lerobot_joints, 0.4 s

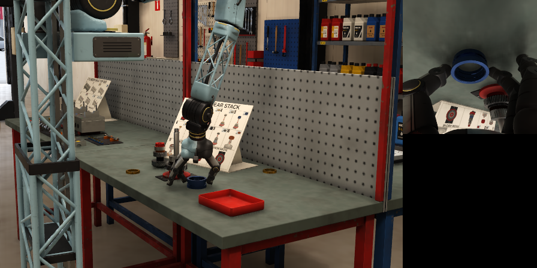R joints -6 76 4 125 -25 -33 -121, 465 154 33, 13 31 -94, -87 50 4, 71, tips 0 -48 176, 30 96 176, 0 46 178, -30 95 176. Torso joints 872. Camera -356 -1657 544, 41 89 -17, 91 -42 1
{"j1.pos": -6.0, "j2.pos": 76.1, "j3.pos": 3.8, "j4.pos": 124.5, "j5.pos": -24.8, "j6.pos": -33.1, "j7.pos": -120.6, "grip.pos": 47, "thumb_x.pos": 0.0, "thumb_y.pos": -48.0, "thumb_z.pos": 175.5, "index_x.pos": 30.3, "index_y.pos": 95.8, "index_z.pos": 176.2, "middle_x.pos": 0.0, "middle_y.pos": 46.3, "middle_z.pos": 177.7, "ring_x.pos": -30.3, "ring_y.pos": 94.6, "ring_z.pos": 176.1, "t1.pos": 871.8}

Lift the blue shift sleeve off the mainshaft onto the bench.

{"j1.pos": -6.0, "j2.pos": 75.8, "j3.pos": 3.8, "j4.pos": 124.7, "j5.pos": -24.8, "j6.pos": -33.0, "j7.pos": -120.5, "grip.pos": 58, "thumb_x.pos": 0.0, "thumb_y.pos": -63.6, "thumb_z.pos": 175.9, "index_x.pos": 30.3, "index_y.pos": 124.8, "index_z.pos": 157.2, "middle_x.pos": 0.0, "middle_y.pos": 51.0, "middle_z.pos": 178.3, "ring_x.pos": -30.3, "ring_y.pos": 124.6, "ring_z.pos": 157.1, "t1.pos": 871.7}
